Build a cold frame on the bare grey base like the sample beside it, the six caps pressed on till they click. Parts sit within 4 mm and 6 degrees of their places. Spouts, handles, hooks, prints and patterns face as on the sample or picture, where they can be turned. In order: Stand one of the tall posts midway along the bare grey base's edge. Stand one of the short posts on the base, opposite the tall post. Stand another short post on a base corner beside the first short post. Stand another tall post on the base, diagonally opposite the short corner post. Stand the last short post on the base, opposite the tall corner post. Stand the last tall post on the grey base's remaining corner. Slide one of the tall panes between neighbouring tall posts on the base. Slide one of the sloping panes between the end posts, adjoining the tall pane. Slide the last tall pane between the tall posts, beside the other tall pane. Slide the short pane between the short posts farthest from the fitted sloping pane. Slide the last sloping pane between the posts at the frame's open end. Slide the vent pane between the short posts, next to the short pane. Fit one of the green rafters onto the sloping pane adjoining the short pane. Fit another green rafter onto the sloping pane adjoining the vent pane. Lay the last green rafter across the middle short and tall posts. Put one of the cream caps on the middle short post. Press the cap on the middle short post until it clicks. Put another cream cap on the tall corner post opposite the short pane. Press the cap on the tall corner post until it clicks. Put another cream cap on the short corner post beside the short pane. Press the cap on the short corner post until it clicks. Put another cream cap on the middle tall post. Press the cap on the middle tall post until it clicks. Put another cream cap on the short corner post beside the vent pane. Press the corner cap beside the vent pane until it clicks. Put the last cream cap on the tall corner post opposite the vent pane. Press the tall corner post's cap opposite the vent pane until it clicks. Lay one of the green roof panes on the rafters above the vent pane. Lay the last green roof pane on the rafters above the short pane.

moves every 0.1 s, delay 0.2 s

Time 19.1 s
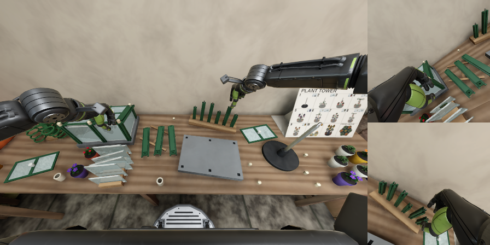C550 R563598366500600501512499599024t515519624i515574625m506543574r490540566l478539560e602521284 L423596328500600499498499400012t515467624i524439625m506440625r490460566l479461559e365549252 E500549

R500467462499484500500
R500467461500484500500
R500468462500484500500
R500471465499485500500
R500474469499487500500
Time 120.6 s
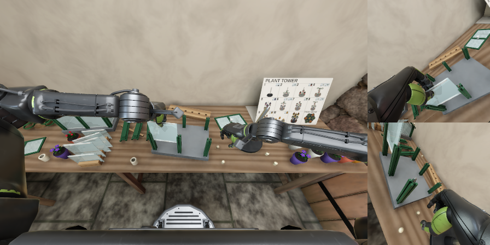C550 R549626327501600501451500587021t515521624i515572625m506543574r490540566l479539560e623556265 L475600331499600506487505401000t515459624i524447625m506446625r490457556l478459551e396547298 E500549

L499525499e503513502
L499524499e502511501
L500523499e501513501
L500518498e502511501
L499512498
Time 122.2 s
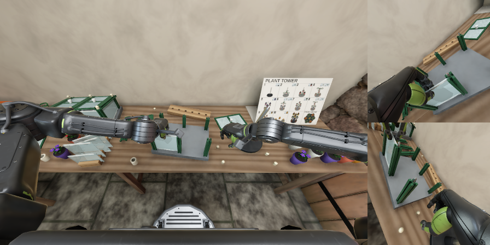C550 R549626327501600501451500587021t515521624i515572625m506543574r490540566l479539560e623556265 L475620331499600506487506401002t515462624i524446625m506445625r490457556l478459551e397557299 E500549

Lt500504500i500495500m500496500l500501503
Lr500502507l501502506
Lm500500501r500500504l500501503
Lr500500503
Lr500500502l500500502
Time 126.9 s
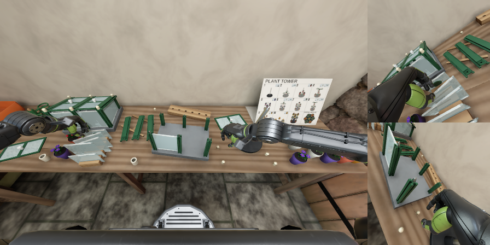C550 R550627327501600501451500587015t515525624i515567626m506544574r490540566l479539559e624556265 L375623339500600499509499400012t515467624i524439625m506440626r490460566l479460559e363554243 E500549

hold
L501504500
L501511500
L500515500
L500515500
L501512499
L501509499
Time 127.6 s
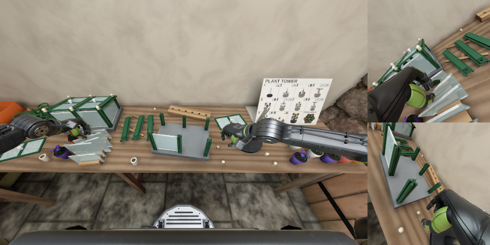C550 R550627327501600501451500587015t515525624i515567626m506544574r490540566l479539559e624556265 L375629339500600499509499400012t515467624i524439625m506440626r490460566l479460559e364554245 E500549

hold
hold
hold
Lt500496500i500505500m500506500
hold
Li500505500m500506500
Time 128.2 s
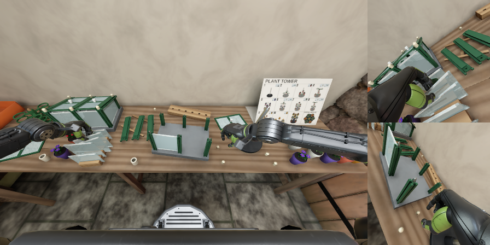C550 R550627327501600501451500587015t515525624i515567626m506544574r490540566l479539559e624556265 L375632339500600499509499400011t515466624i524440625m506441626r490460566l479460559e364555246 E500549

Lt500496501i500506500m500506500
Li500505500
Lt500499500m500502499
Lt501492496i499503498m499504497r500500499l500500499
Lt502484493i498505497m499507495r500500497l500500497
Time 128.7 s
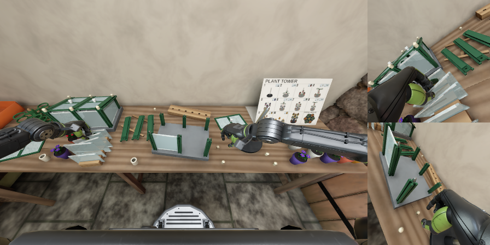C550 R550627327501600501451500587015t515525624i515567626m506544574r490540566l479539559e624556265 L375631339500600499509499400001t515463625i524447626m507448626r490460566l479460559e364555246 E500549

Lt502479491i497507496m499509495
L501499499t502481492r500500497
Lt502482493i498508497m499510495r500500497l501499498
Ll501499498
Lr500500497l501499498
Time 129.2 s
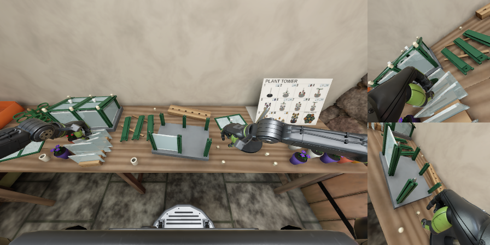C550 R550627327501600501451500587015t515525624i515567626m506544574r490540566l479539559e624556265 L375632339500600499509499400000t515461624i523448625m506448625r490460562l479460556e364555245 E500549

Lr500500497l500500498
hold
L500495499r500499497l500500498
L500490499
L501484499
L501480499r499499499l500499499
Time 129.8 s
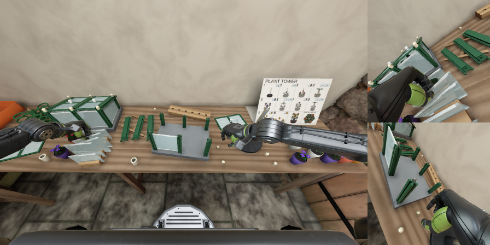C550 R550627327501600501451500587015t515525624i515567626m506544574r490540566l479539559e624556265 L375631339500600499509499400000t515461624i523448625m505448625r490460558l479459553e364555245 E500549

L501476499
L501474499
L501467499m500509496r500498499
L501457499
L502450499
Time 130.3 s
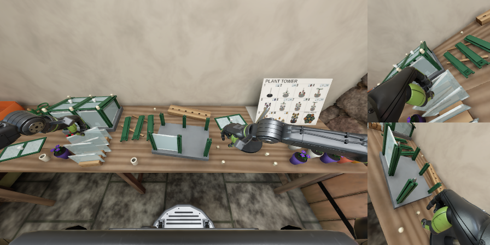C550 R550627327501600501451500587015t515525624i515567626m506544574r490540566l479539559e624556265 L375619339500600499509499400000t515461624i523448625m505448625r490458556l478458552e363553242 E500549

L503447499500501500500
L508447501500505500500
L516450502500510499500
L524459503499514499500
L528470505499516500500
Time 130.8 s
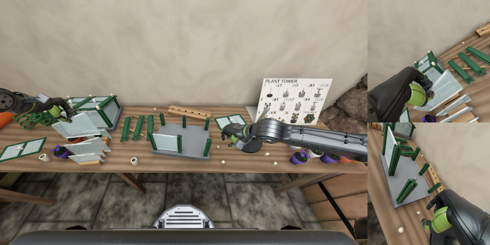C550 R550627327501600501451500587015t515525624i515567626m506544574r490540566l479539559e624556265 L377592340500600500504500400000t515461624i523448625m506448626r490457556l478458551e363551242 E500549

L530480505500518500500
L531487505501518499500
L531493505500518499500
L531496504500518499500e504495515
L531498505500519499500e505493516
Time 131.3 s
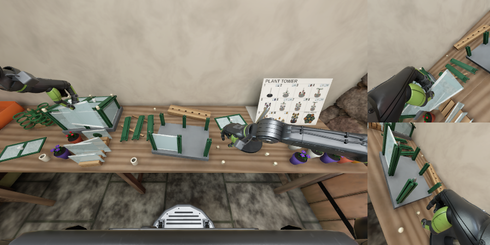C550 R550627327501600501451500587015t515525624i515567626m506544574r490540566l479539559e624556265 L393580342501600499472500404000t515461624i523448625m506448626r490457556l478458551e365550250 E500549

L531498505501518499500e504497517
L531498505501518499500e505501518
L531498504500518499500e507499522
L531498505500518499500e508499523
L530498505501518499500t501482493m499509495l500500499e509498523
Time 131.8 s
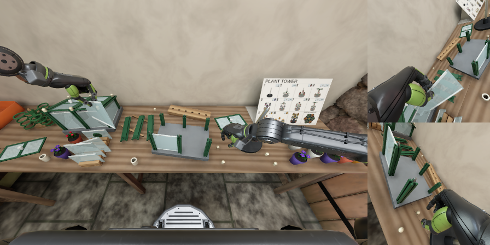C550 R550627327501600501451500587015t515525624i515567626m506544574r490540566l479539559e624556265 L410580345502600499440501420000t515461624i523448625m506448626r490457556l478458551e368548260 E500549

L530498505501518499500e510497523
L530498504501518499500
L531498504501518499500
L531498505501518499500
L531498505501518499500
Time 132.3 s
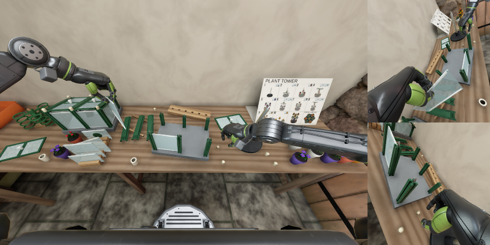C550 R550627327501600501451500587015t515525624i515567626m506544574r490540566l479539559e624556265 L427579348504600499416503445000t515461624i523448625m505449625r490457556l478458551e373547273 E500549

L530499504500518499500
L530499504501518499500
L530498505501518499500
L531499504501518499500
L531501504501518499500e525499526
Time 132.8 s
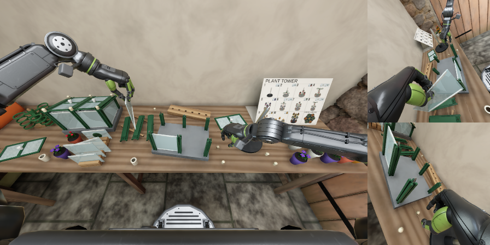C550 R550627327501600501451500587015t515525624i515567626m506544574r490540566l479539559e624556265 L443579351505600499403505477000t515461624i523448625m505449625r490457556l478458551e383548287 E500549

L529502504501518499500e526500524
L527505504501516499500e525501521
L521508503501513500500
L513507502501508500500
L506506500501504500500
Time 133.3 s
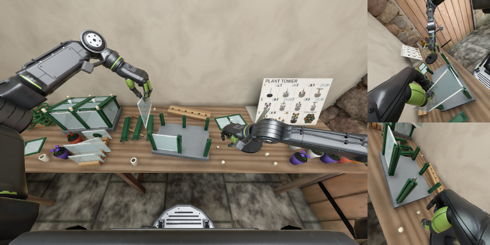C550 R550627327501600501451500587015t515525624i515567626m506544574r490540566l479539559e623556264 L459581354507600498401507510000t515461624i523448625m505449625r490457556l478458551e396549298 E500549

L501502499
hold
hold
hold
Lt500482493i498507497
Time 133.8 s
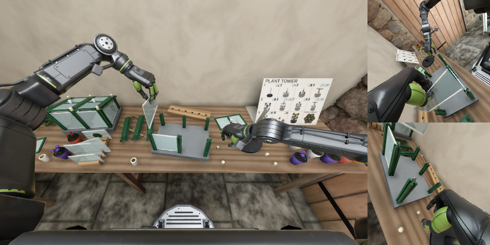C550 R550627327501600501451500587015t515525624i515567626m506544574r490540566l479539559e624556265 L462584354507600499401507516000t515461624i523448625m505449625r490457556l478458551e398550299 E500549

hold
L498499498
hold
hold
hold
